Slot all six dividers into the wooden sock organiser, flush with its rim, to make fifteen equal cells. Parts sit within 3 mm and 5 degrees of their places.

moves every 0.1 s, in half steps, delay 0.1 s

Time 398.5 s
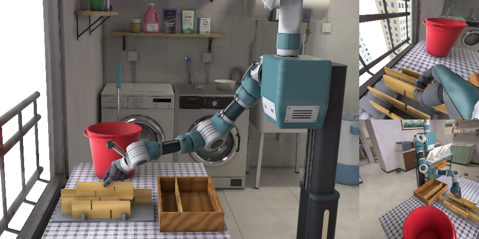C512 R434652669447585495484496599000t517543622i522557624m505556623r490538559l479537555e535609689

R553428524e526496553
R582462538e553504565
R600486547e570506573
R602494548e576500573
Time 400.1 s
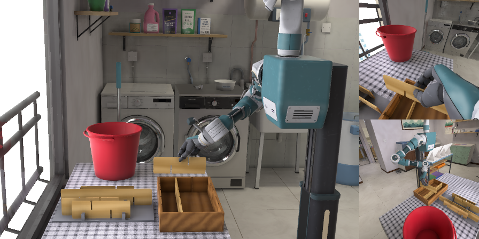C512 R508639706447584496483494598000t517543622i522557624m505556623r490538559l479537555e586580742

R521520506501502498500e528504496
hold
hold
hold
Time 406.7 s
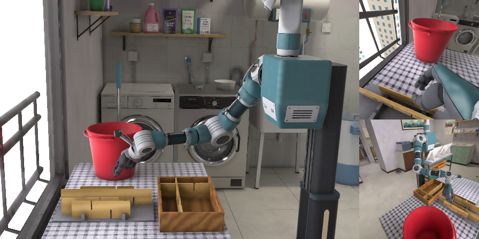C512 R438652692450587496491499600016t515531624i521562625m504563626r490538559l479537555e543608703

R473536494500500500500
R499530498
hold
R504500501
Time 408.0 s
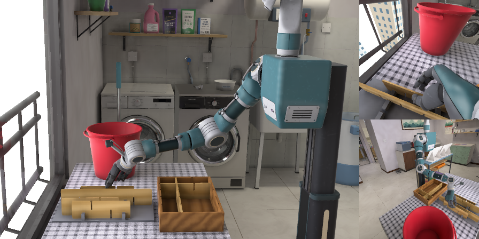C512 R432665692451586489491507599016t515531624i521562625m504563626r490538559l479537555e537608695

R504512499
R502504499
hold
hold
Rt500507500i501496500m500496500
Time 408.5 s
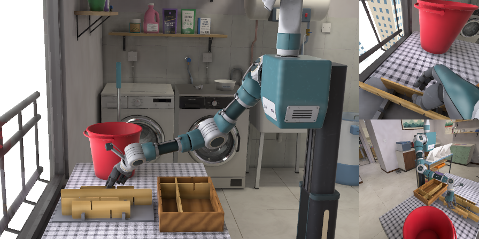C512 R432668692451586489491507599016t515531624i521562625m504563626r490538559l479537555e537609694

Rt502515496i501492497m501492496
Rt502516495i500492497m501492496
Rt503516494i499492497m500492496
Rt503517494i499492497m500492496
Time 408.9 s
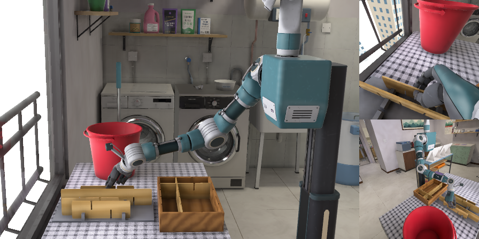C512 R432668691451586489491507599000t516541623i521556623m504556623r490538559l479537555e537609694

Rt503518492
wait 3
R503474497507496504500
R504448493515494508500
R504414493515494508500e507490529
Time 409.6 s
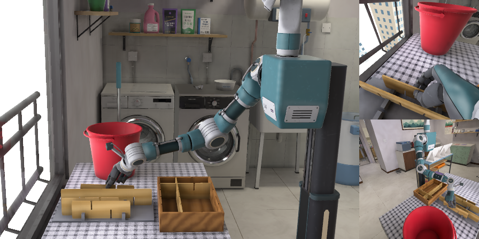C512 R432665692449586491489504599000t516542622i521556624m504555622r490538559l479537555e538609695

R508396491510496505500e502484535
R521390494505496503500e508484541
R543404495e524490543
R577440498e546500549
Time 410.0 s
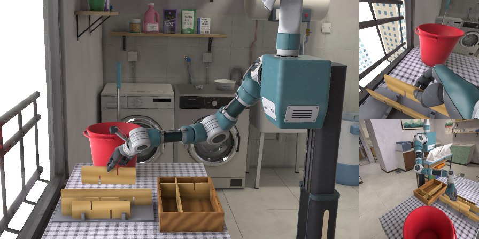C512 R435645691447584495486497599000t516542622i521556624m504555622r490538559l479537555e540607702

R605474495e568506551
R620496495e582508550
R620498497e583502548
R620500495e583496546
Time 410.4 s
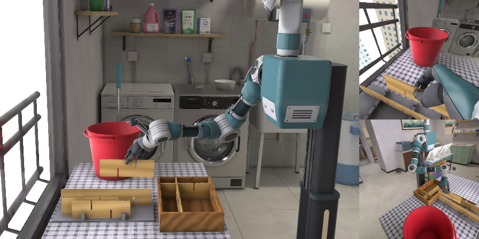C512 R452639691447584495486497599000t517542622i521556624m504555622r490538559l479537555e552607712

R620500495e582490544
R620502495e582484544
R620502497500500500500e582478542
R620500497e582472542
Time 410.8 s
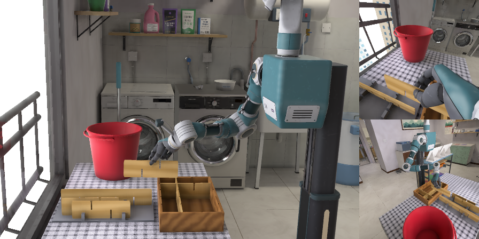C512 R479639691446584495486497599000t517542622i521556624m504555622r490538559l479537555e569606721

R622500494e579466539
R620502495e576460538
R615504494e573460534
R587514497
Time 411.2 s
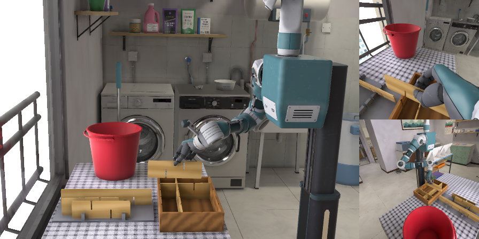C512 R504639691446584495486497599000t517542622i521556624m504555622r490538559l479537555e585599729

R553524496
R522520497
hold
R501502498
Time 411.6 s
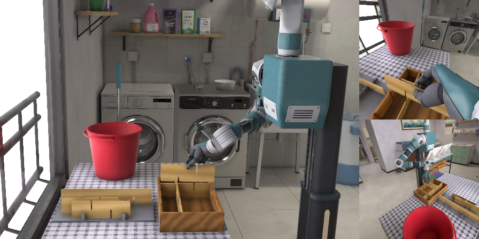C512 R513642691446584496486496599000t517542622i521556624m504555622r490538559l479537555e593596731

hold
hold
hold
R500514494506498498500
R500528492512496498500
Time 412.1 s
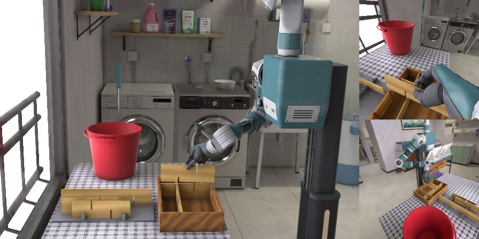C512 R513643690446584496486496599000t517542622i521556624m504555622r490538559l479537555e593596731

R500534492512496498500
R500528494508498500500
R501518496
hold
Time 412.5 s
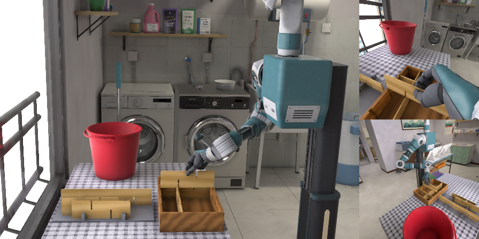C512 R513649689447585501484489598000t517542622i521556624m504555622r490538559l479537555e593600728

hold
hold
R501506498
R502512499e497498503
R502516499e496498501
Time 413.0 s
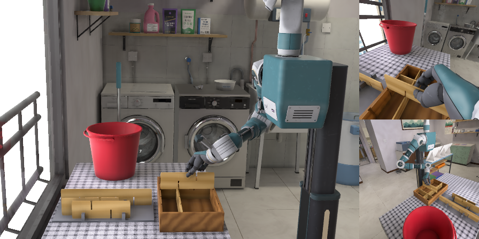C512 R513651689447585501484489598000t517542622i521556624m504555622r490538559l479537555e593600727

R500516500
hold
R501504498
hold
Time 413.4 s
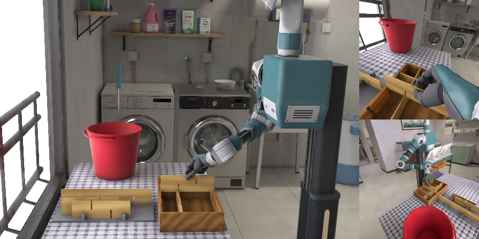C512 R513653690447585501484489598000t517542622i521556624m504555622r490538559l479537555e593601727

R501500498
R501502498
R501510498
R501520498
R501524498
R502526499
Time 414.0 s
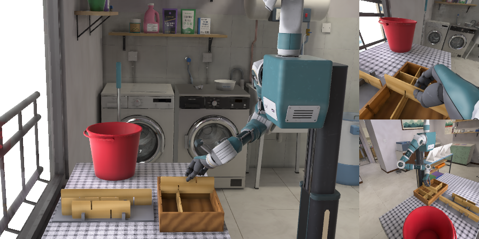C512 R513655689447585501484489598000t517542622i521556624m504555622r490538559l479537555e594601726

R502526499
R502528499
R501532498
R501536498e496508493
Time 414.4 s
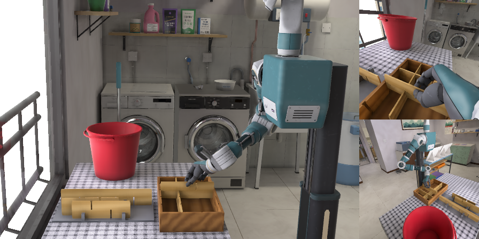C512 R513661690447585501484489598000t517542622i521556624m504555622r490538559l479537555e594603725

R501534498
R501528498
R501514498
R502504499
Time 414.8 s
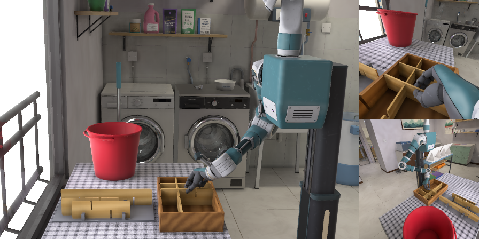C512 R513668689447585501484489598000t517542622i521557624m504555622r490538559l479537555e594605723

hold
hold
Rt500493500i499504500m500504500
Rt500494499
Rt500494499i499504500m501504500
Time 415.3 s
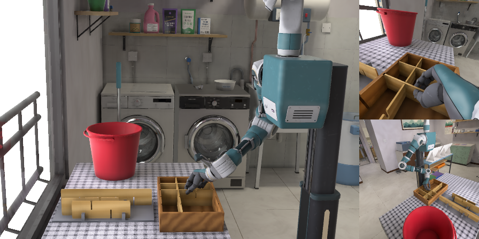C512 R513669689447585501484489598000t517541622i521557624m504555622r490538559l479537555e594605723

Rt499493501i500504500m500505500
Rt499495502i501503501m500504502
Ri501501501
Rt499498502i500499501m500500502
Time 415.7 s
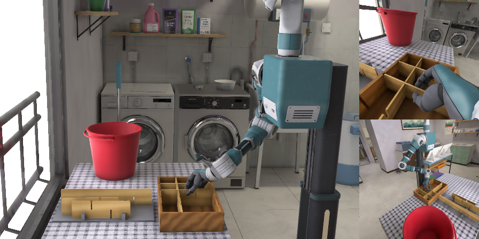C512 R513669690447585501484489598014t516533622i521562624m504561622r490538559l479537555e594605723

Rm500500501
Ri500500501m500500501
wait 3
R499474498
R497446497
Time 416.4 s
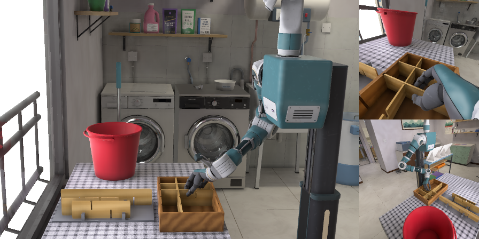C512 R513669690447585501484489598017t515531624i521563626m504562625r490538559l479537555e594605723

R483422493e484486517
R462418486e469496509
R430442477498502501500e450520486
R407474470e436538463
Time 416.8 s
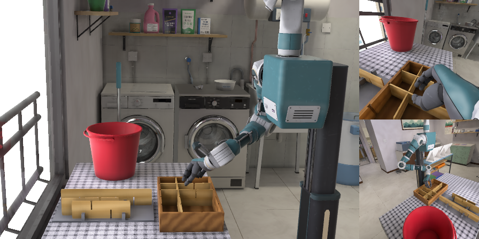C512 R510655688447585501484489598017t515531624i521563626m504562625r490538559l479537555e591603725

R396494467498502499500e426544449
R395498465498502499500e424538448
R396498467496502499500e423532446
R396498467496502499500e421526445
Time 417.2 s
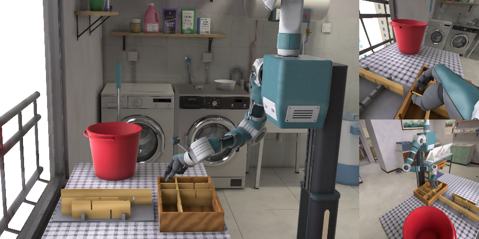C512 R490652682448585500486492599017t515531624i521563626m504562625r490538559l479537555e577612715

R396496467e420518443
R398496466498502499500e418510443
R398496466496502499500e418504443
R398498466e419498441
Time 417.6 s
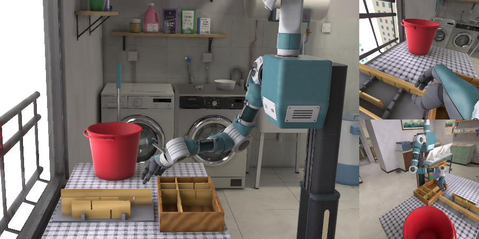C512 R468652675449586498487494599017t515531624i521563626m504562625r490538559l479537555e560616703

R398498466498502501500e419490439
R398496466496502499500
R398496466
R398498468496502499500
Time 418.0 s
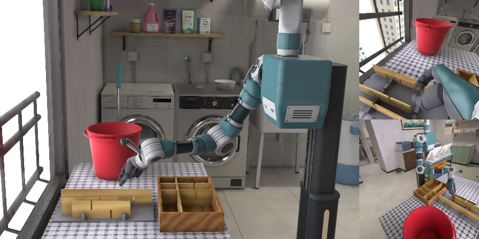C512 R446651668450586497488497599017t515531624i521563626m504562625r490538559l479537555e543614690

R398502468
R405506470498502501500
R437522479
R474534489
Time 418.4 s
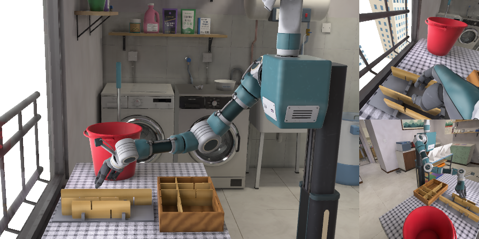C512 R425652661451587495489499599017t515531624i521563626m504562625r490538559l479537555e527607675

R498530499
hold
hold
hold
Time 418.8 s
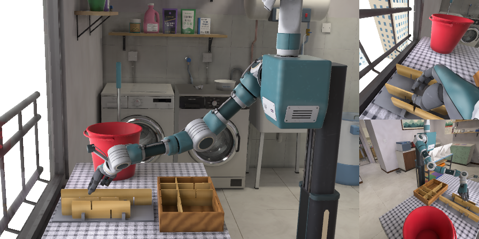C512 R421657660450587495490500599017t515531624i521562626m504562625r490538559l479537555e524604670

R501514504491500498500
R502530508485500498500
R502536508487502500500e497496503
R502532501
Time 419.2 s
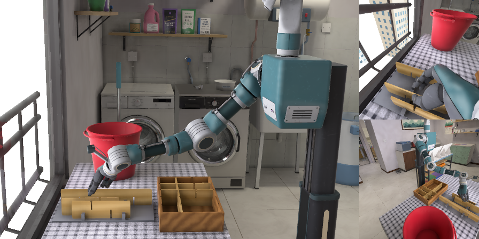C512 R421660660451587491490505599017t515531624i521562626m504562625r490538559l479537555e524605670

R501526498
R503524497
hold
hold
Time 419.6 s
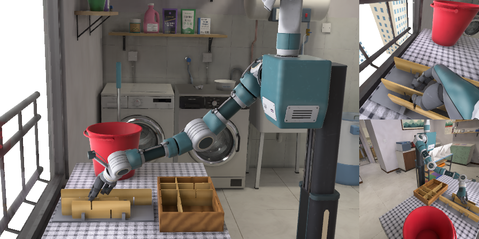C512 R421667661451586489490507599017t515531624i521562626m504562625r490538559l479537555e524604669

hold
hold
Rt500507500i500496500m500496500
Rt501515496i500492497m500492496
Rt502516495i500492497m500492496
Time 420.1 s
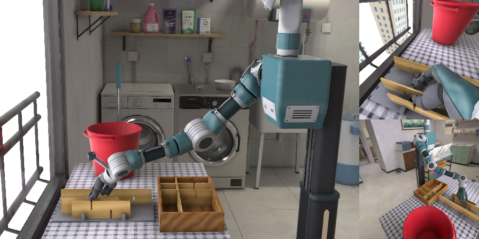C512 R421667661451586489490507599014t515532625i521562626m504562625r490538559l479537555e524604669

Rt503516495i500492497m500492496
Rt502516494i500492497m500492496
Rt502517493
hold
hold
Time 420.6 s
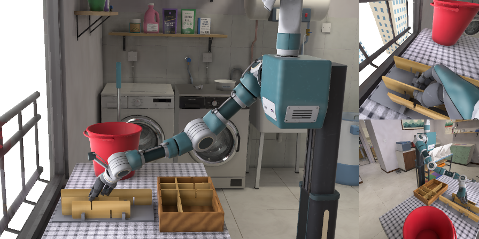C512 R421667660451586489490507599000t516541623i522555624m504555622r490538559l479537555e524604669

hold
R503482497507494502500
R505460494512490507500
R505432494515488508500
R505412496514490506500
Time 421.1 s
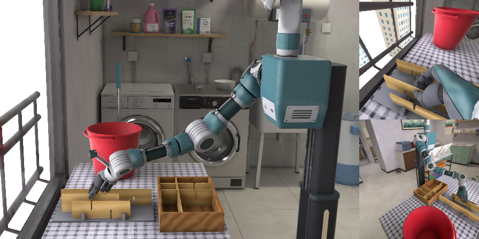C512 R421662660449585491486501599000t516542623i522556624m504555622r490538559l479537555e525605671

R509398495509494503500
R522400497e505498536
R553426503e523510547
R584458508e548526554
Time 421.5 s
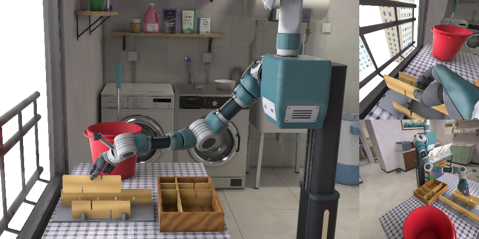C512 R424642660447585494482496598000t516542623i522556624m504555622r490538559l479537555e527606678

R606486512e567534555
R610494512e570532552
R610500511e571526549
R610502511500502500500e573522547
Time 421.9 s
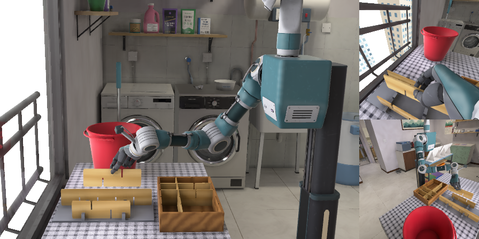C512 R445639663447585494482496598000t516542623i522556624m504555622r490538559l479537555e539612689

R610502511e575516546
R612502512e575512546
R612502512e575508546
R612502512e576504544
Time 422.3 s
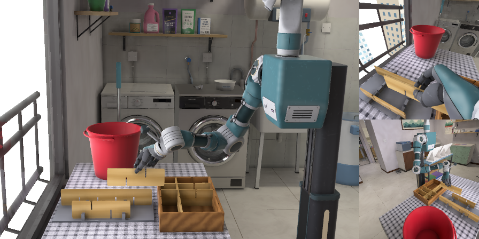C512 R467639666447584494483496598000t516542623i522556624m504555622r490538559l479537555e554616699

R610502511e575498542
R610500511e575492542
R610502511e577488541
R610502511e591490531
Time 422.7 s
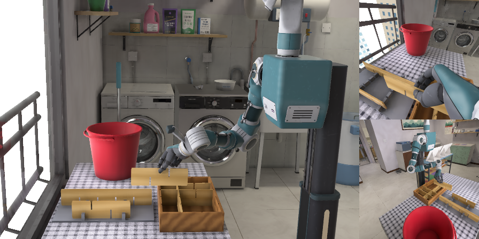C512 R489639669447584494483496598000t516542623i522556624m504555622r490538559l479537555e569615708

R610502511e614496511
R605502510e630496496
R581512507e612494489
R549522504501502502500e570492496
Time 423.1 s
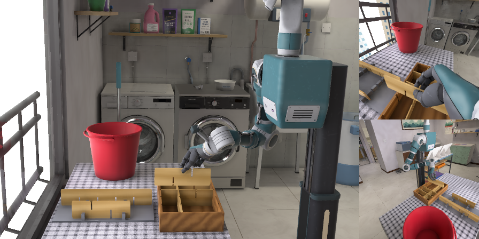C512 R511639672447585494483496598000t516542623i522556624m504555622r490538559l479537555e591614711

R519520501
hold
hold
hold
